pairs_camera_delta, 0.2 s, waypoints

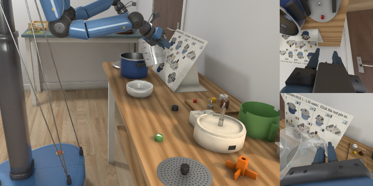R 130 -234 1278, 67 38 64, 69 0 -73, 13. L -33 -418 1697, 57 77 27, 7 -37 92, 45. Base. Camera 488, 5 -93 -37

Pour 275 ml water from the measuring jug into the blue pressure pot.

R: position x=+7 y=-22 z=+31 rotation rx=-2.8 ry=-1.7 rz=-3.6 grip=-13 | L: position x=-1 y=+0 z=+0 | base forward=+0 left=+0 turn_left=+0.0
